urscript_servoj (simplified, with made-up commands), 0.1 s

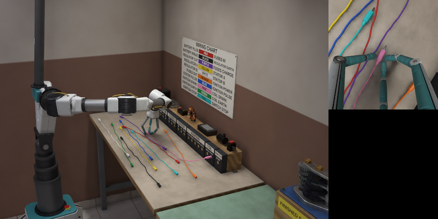R joints 101 40 -109 73 -63 66 -157, 652 -113 12, -1 35 -94, 100 5 1, 17, tips 0 -26 199, 10 4 200, -6 4 198. Torso joints 264. Base. Camera -323 -2151 997, 44 83 -34, 88 -47 0
servoj([1.7701, 0.6909, -1.9009, 1.2799, -1.0945, 1.1585, -2.7379])
rq_move(231)
set_thumb([0.000, -0.026, 0.199])
set_index([0.010, 0.004, 0.200])
set_middle([-0.006, 0.004, 0.198])
set_torso([0.264])
set_base([0.000, 0.000, 0.0000])

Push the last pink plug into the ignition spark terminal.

servoj([1.7608, 0.6935, -1.8980, 1.2778, -1.0890, 1.1541, -2.7463])
rq_move(226)
set_middle([-0.012, 0.002, 0.200])
set_base([0.000, 0.000, -0.0003])
